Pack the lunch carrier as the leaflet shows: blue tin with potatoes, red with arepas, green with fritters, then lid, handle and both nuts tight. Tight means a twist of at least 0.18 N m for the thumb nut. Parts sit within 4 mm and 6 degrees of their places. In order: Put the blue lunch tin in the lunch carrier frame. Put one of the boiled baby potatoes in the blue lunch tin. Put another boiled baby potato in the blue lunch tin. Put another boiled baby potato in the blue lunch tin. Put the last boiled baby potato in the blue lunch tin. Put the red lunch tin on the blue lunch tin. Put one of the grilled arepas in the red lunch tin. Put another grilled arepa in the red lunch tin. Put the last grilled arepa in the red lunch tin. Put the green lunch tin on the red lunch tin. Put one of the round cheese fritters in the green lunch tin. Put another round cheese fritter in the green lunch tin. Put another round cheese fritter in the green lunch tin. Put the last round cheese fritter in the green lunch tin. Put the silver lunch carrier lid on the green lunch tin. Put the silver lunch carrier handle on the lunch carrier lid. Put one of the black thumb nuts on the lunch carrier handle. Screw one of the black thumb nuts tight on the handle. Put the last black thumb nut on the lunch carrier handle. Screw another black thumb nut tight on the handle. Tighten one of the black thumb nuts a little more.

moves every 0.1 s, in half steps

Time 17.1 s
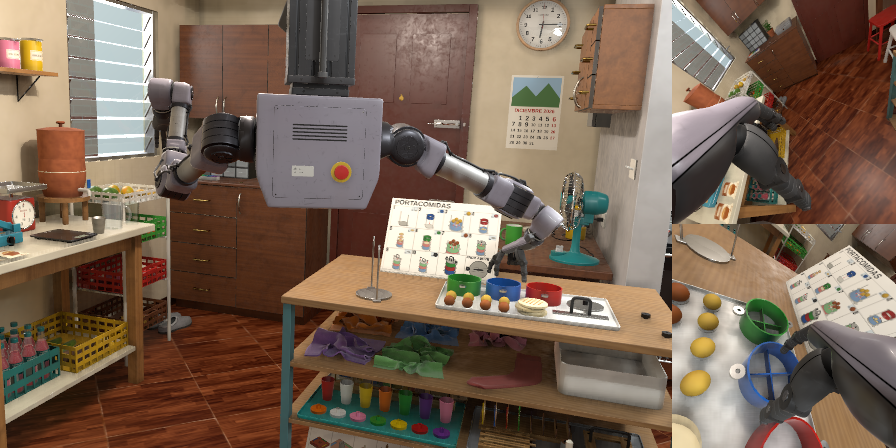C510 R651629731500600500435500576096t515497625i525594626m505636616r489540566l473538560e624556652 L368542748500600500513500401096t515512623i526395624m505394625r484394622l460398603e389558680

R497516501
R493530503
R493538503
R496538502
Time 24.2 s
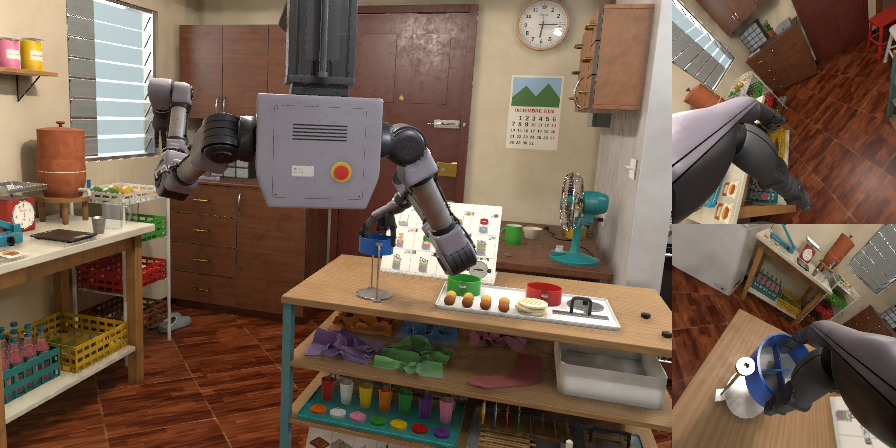C510 R543604724500600498413501550089t513506626i525594626m505627621r489540566l473538560e589596650 L368542748500600500513500401096t515512623i526395624m505394625r484394622l460398603e389558680

hold
hold
hold
hold
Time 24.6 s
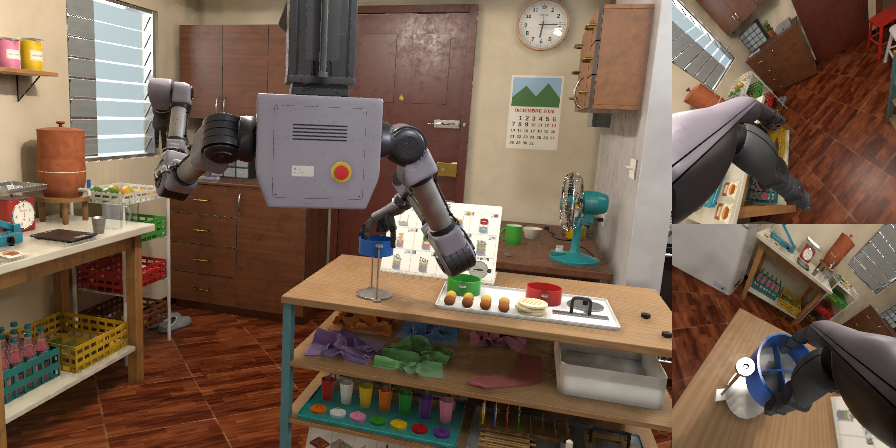C510 R543605724500600498413501550089t513506626i525594626m505627621r489540566l473538560e588597649 L368542748500600500513500401096t515512623i526395624m505394625r484394622l460398603e389558680

R500522500
R500548500
R500570500
R500578500
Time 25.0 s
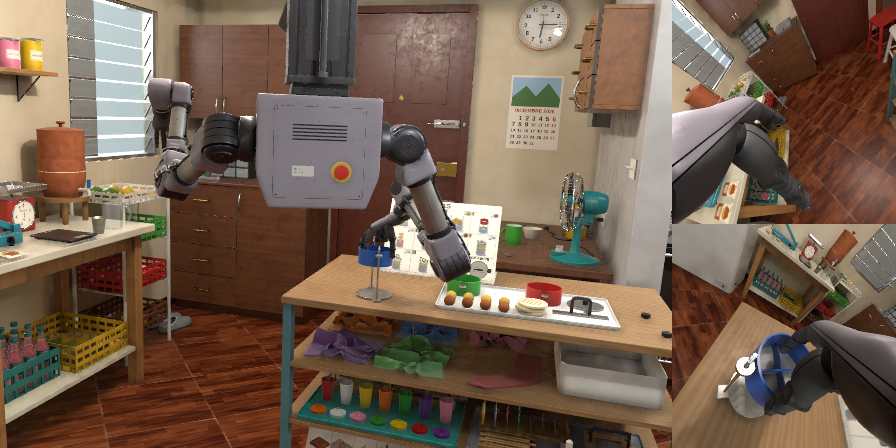C510 R543615724500600498413501550089t513506626i525594626m505627621r489540566l473538560e584600645 L368542748500600500513500401096t515512623i526395624m505394625r484394622l460398603e389558680

R500584500
R500580500
R500574500
R500566500
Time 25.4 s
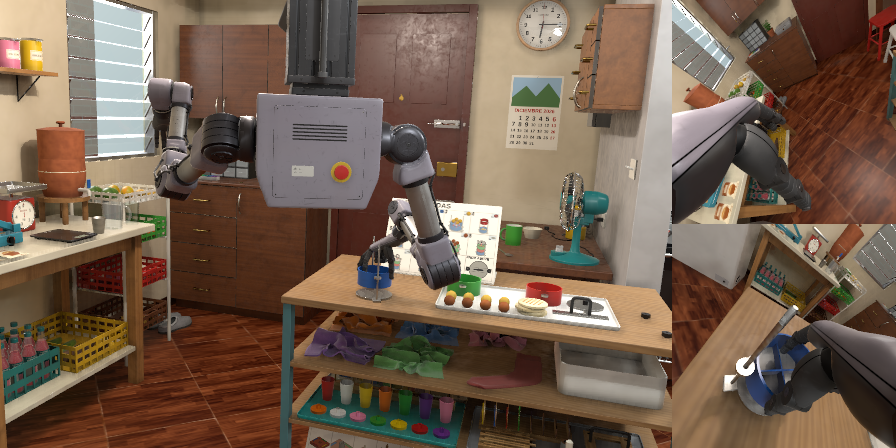C510 R543632724500600498413501550089t513506626i525594626m505627621r489540566l473538560e577604639 L368542748500600500513500401096t515512623i526395624m505394625r484394622l460398603e389558680

R500550500
R500532500
R500514500
hold
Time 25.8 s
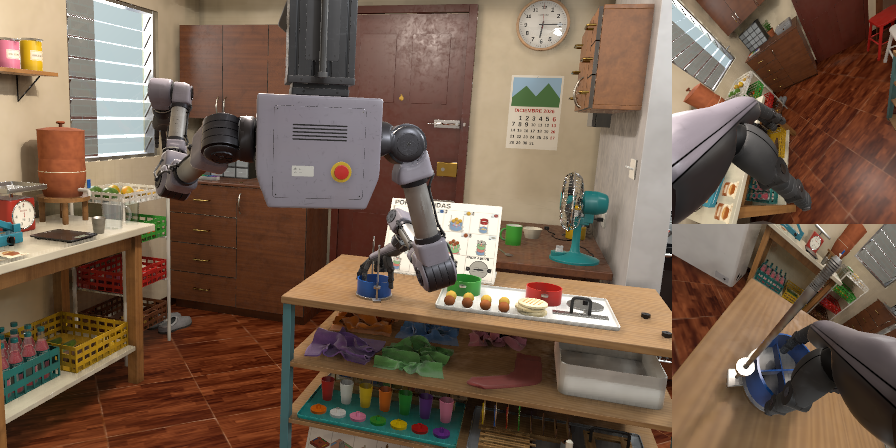C510 R543638724500600499413500550089t513506626i525594626m505627621r489540566l473538560e574605637 L368542748500600500513500401096t515512623i526395624m505394625r484394622l460398603e389558680

R500500500
hold
Rt504492498m500509495
Rt507483496m500512492
Rt509480496m500513491
Rt502490498
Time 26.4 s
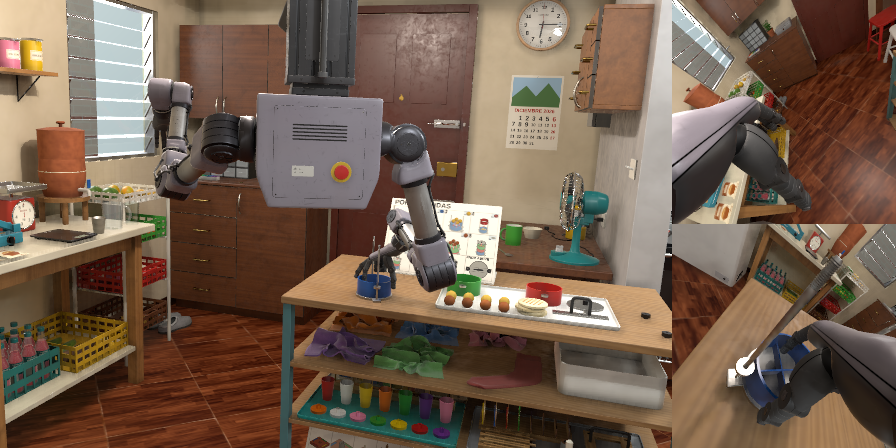C510 R543638724500600499413500550096t519491623i525594626m505639614r489540566l473538560e574605636 L368542748500600500513500401096t515512623i526395624m505394625r484394622l460398603e389558680

Rt497502500m500501500
Rt495507501m500497502
Rt497506501
Rm500498501
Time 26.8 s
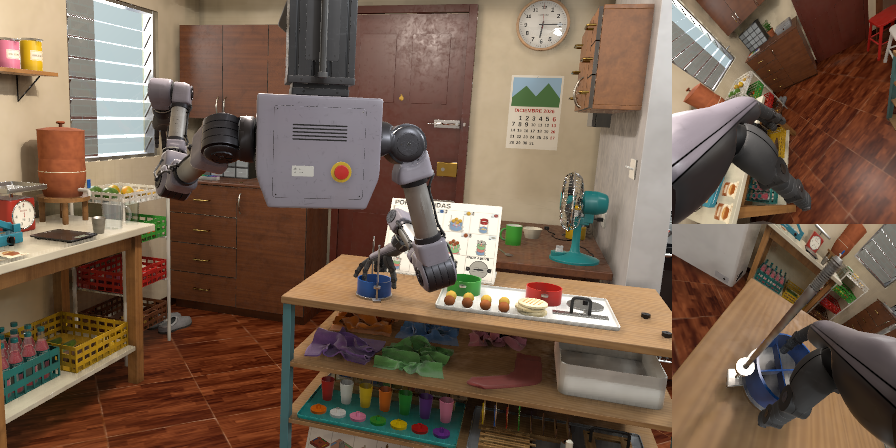C510 R543638724500600499413500550096t516495624i525594626m505638615r489540566l473538560e574605636 L368542748500600500513500401096t515512623i526395624m505394625r484394622l460398603e389558680

Rt499502501
hold
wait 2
R500476500
R500448500
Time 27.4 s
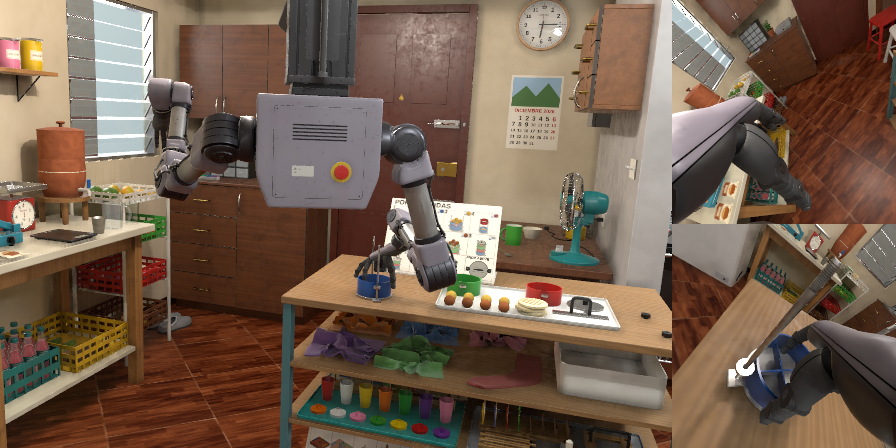C510 R543637724500600498413500550096t515496625i525594626m505638615r489540566l473538560e574605637 L368542748500600500513500401096t515512623i526395624m505394625r484394622l460398603e389558680

R502420501
R502406501
R500396500
R499396502
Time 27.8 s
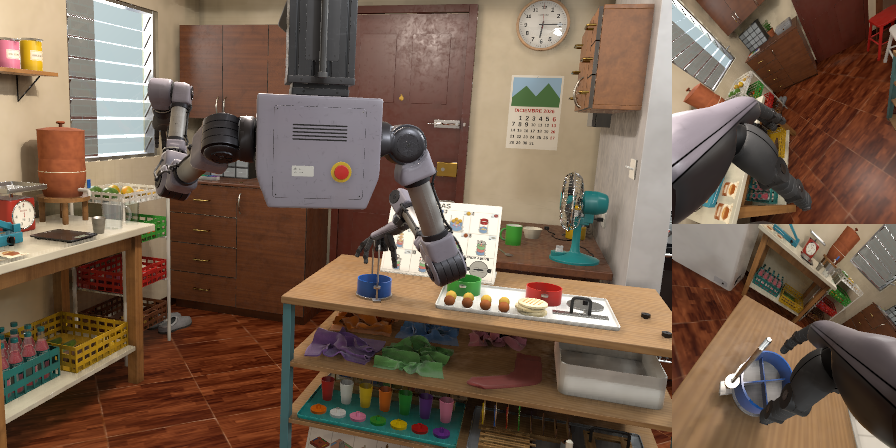C510 R543618724500600499413500550096t515496625i525594626m505638615r489540566l473538560e582601643 L368542748500600500513500401096t515512623i526395624m505394625r484394622l460398603e389558680

R499402502
R500410500
R500428500
R500450500
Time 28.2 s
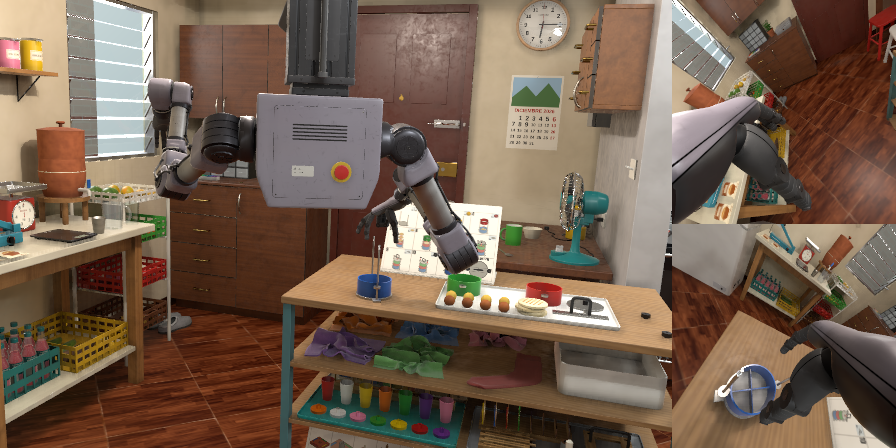C510 R543599724500600499413501550096t515496625i525594626m505638615r489540566l473538560e591595652 L368542748500600500513500401096t515512623i526395624m505394625r484394622l460398603e389558680

R500476500
hold
R500500500
hold
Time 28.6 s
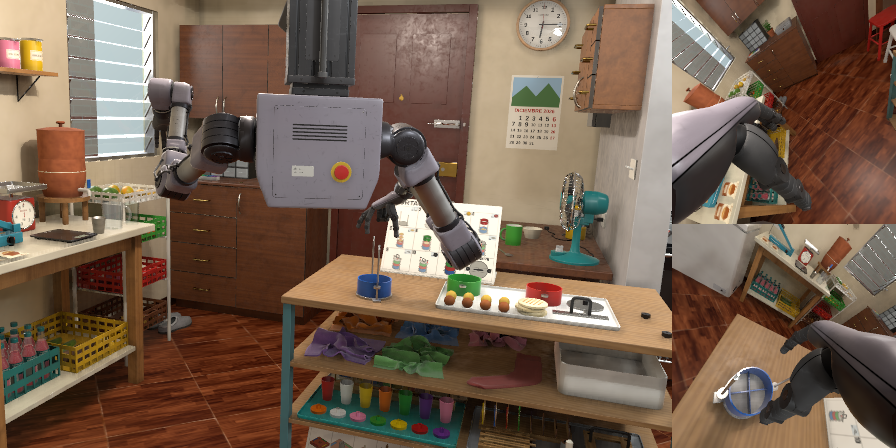C510 R543596724500600499413500550096t515496625i525594626m505638615r489540566l473538560e593593653 L368542748500600500513500401096t515512623i526395624m505394625r484394622l460398603e389558680

hold
Rt500499500i500502500m500492505
Rt500497499i500505500m500463510
Rt500494499i500506500m500419491
Rt500493499i500505500m500421461
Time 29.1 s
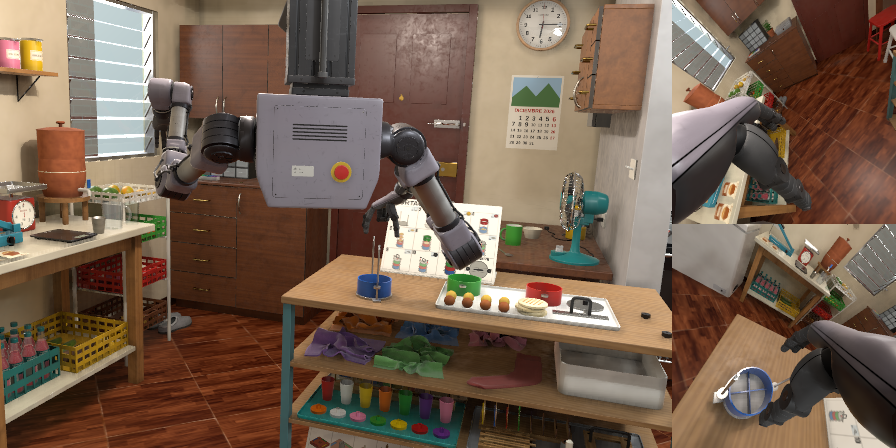C510 R543596724500600499413500550087t515493624i525599626m505592624r489540566l473538560e593593653 L368542748500600500513500401096t515512623i526395624m505394625r484394622l460398603e389558680

Rt500495499i500504500m500452451
Ri500504499
hold
Rm500499497
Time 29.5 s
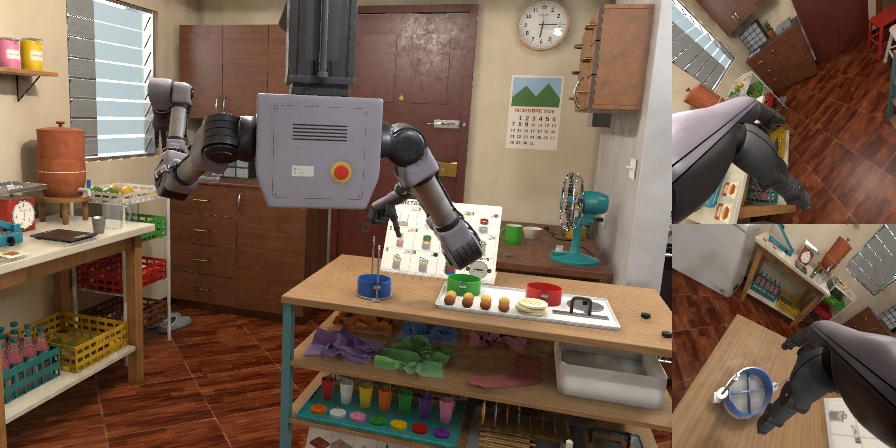C510 R543596724500600499413500550070t515488623i526603625m505544576r489540566l473538560e593593653 L368542748500600500513500401096t515512623i526395624m505394625r484394622l460398603e389558680

R503502499500498500500t501501500i500499500
R523514499502490501500t500505501i499495500
R551528496504482501500t500508501i499492500
R578542493506472502500t500510501i500493499
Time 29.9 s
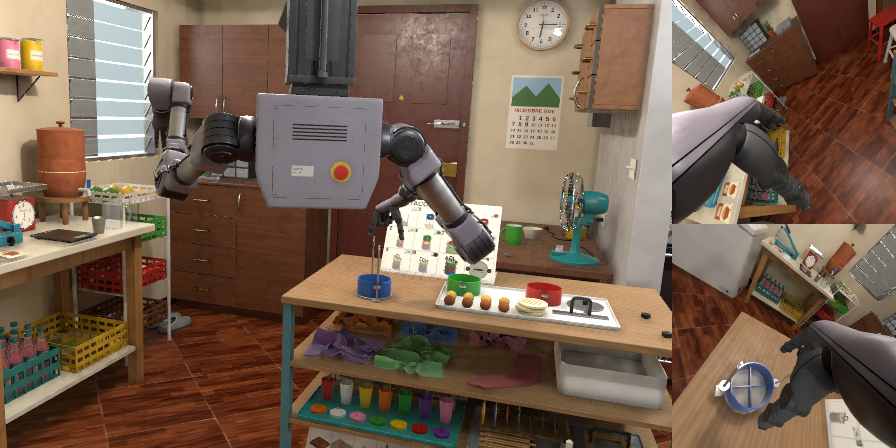C510 R548599724500600500410500544061t515493624i525596627m505543574r489540566l473538560e604585650 L368542748500600500513500401096t515512623i526395624m505394625r484394622l460398603e389558680

R592550493508466503500t500510500
R599554493508464503500t500510500i500495499
R604554494508464503500t500510500i499493500
R604554494509464504500t500511500i499490500
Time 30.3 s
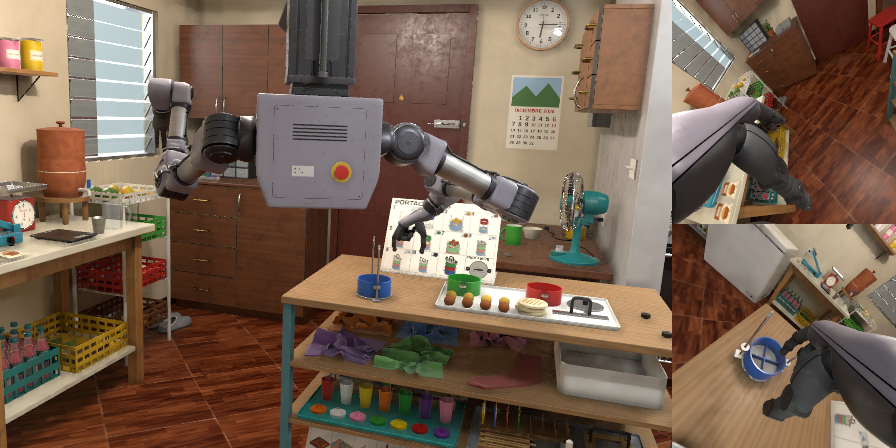C510 R568610722498600505402497520044t515506624i524588626m505543574r489540566l473538560e626555644 L368542748500600500513500401096t515512623i526395624m505394625r484394622l460398603e389558681

R604554494509464504500t500511500i499489500
R602556492508464503500t500510500i499489500
R599556493509464501500t500509500i500495500
R594554494507466500500i500495500
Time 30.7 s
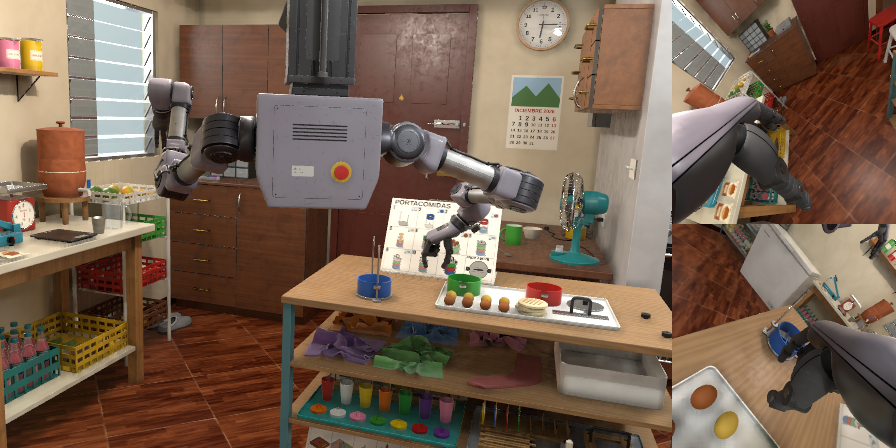C510 R589621721493599510400494494025t515519624i523575626m505543574r489540566l473538560e627552644 L368542748500600500513500401096t515512623i526395624m505394625r484394622l460398603e389558680

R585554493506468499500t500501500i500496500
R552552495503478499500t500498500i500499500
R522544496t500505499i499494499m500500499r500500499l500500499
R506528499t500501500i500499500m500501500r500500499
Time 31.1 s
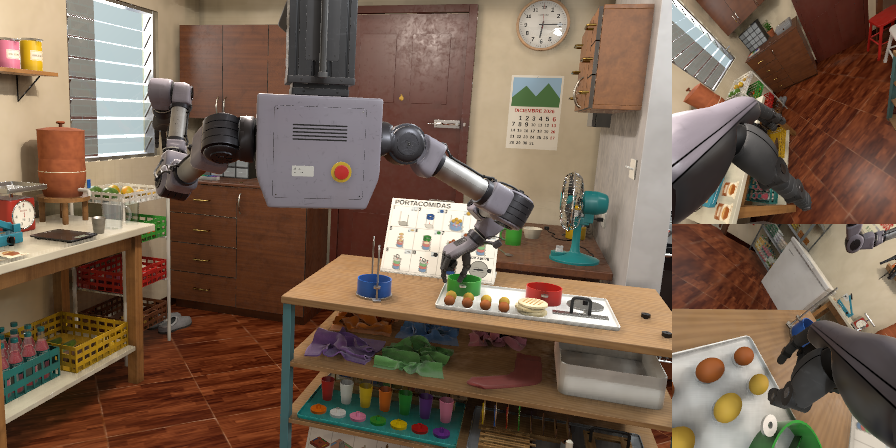C510 R601632720490599512403493478021t515521624i523571625m505543574r489540566l473538560e622564646 L368542748500600500513500401096t515512623i526395624m505394625r484394622l460398603e389558680

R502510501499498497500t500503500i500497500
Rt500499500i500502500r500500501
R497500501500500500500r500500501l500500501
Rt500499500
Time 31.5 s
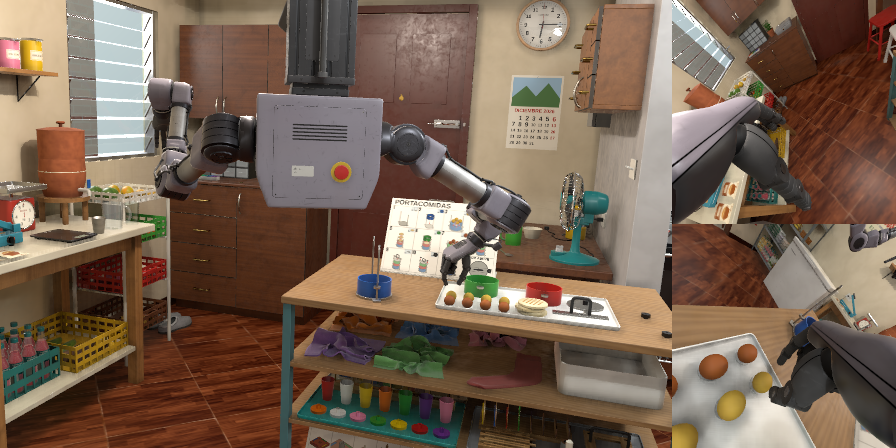C510 R601633720491599512403494478020t515522624i523571625m505544574r489540566l473538559e621565646 L368542748500600500513500401096t515512623i526395624m505394625r484394622l460398603e389558680

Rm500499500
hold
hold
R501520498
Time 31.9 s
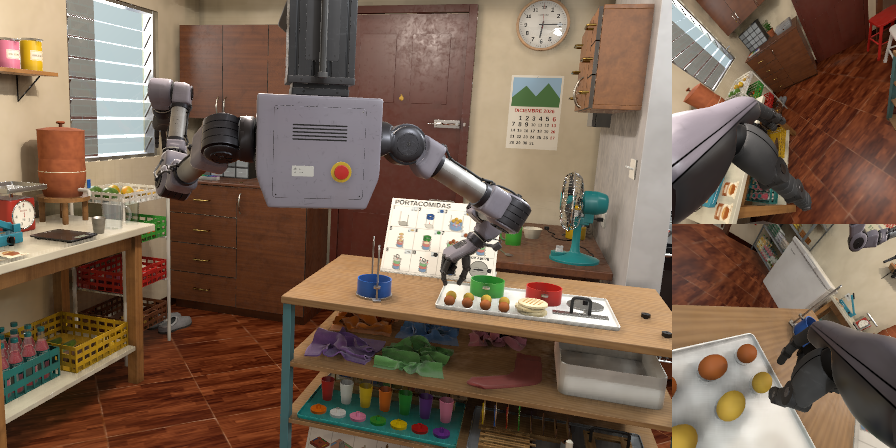C510 R601633720491599512403494478020t515522624i523571625m505543574r489540566l473538560e621565646 L368542748500600500513500401096t515512623i526395624m505394625r484394622l460398603e389558680

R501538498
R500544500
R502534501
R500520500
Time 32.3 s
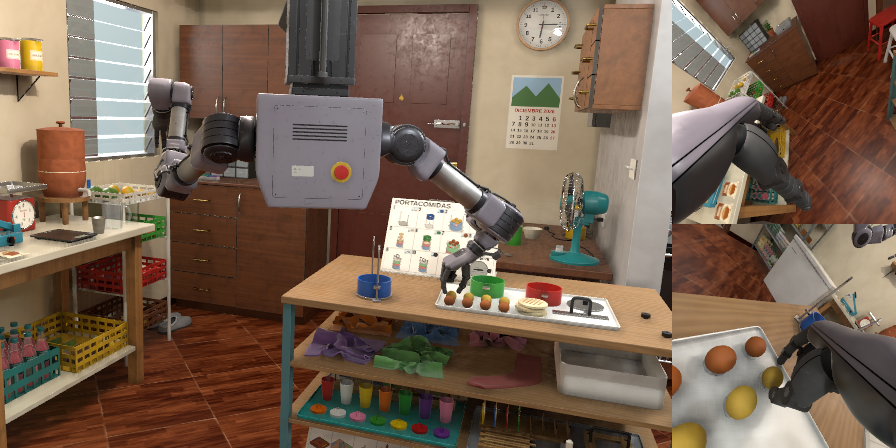C510 R602641720491599512403493478020t515522624i523571625m505543574r489540566l473538560e616572647 L368542748500600500513500401096t515512623i526395624m505394625r484394622l460398603e389558680

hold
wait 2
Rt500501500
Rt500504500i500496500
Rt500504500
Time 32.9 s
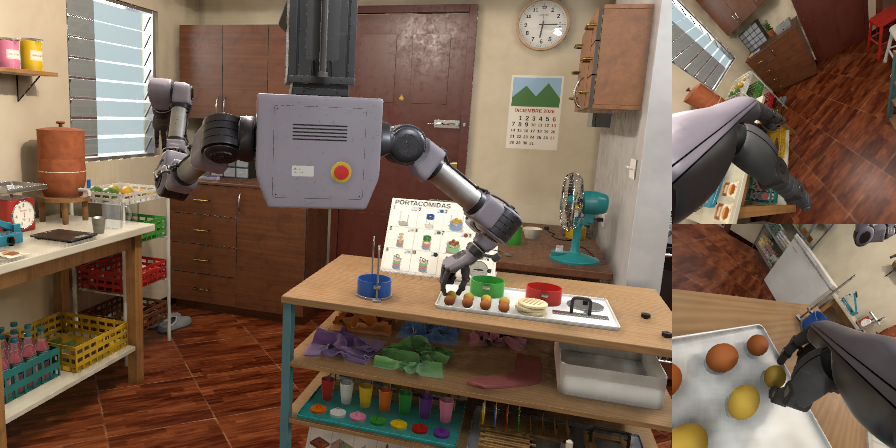C510 R601642720491599512403494478018t515523624i523570625m505543574r489540566l473538560e616573647 L368542748500600500513500401096t515512623i526395624m505394625r484394622l460398603e389558680

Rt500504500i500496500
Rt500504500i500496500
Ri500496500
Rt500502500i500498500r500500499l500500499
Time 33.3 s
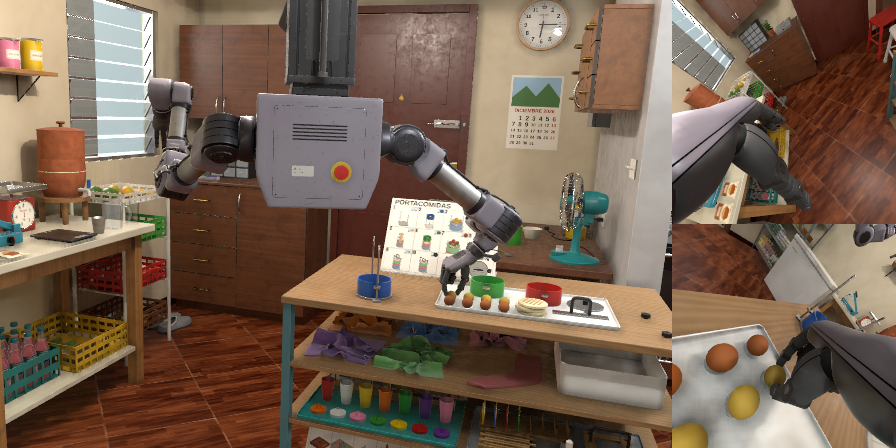C510 R601642720491599512403494478013t515526624i522567626m505543574r489540566l473538560e616573647 L368542748500600500513500401096t515512623i526395624m505394625r484394622l460398603e389558680

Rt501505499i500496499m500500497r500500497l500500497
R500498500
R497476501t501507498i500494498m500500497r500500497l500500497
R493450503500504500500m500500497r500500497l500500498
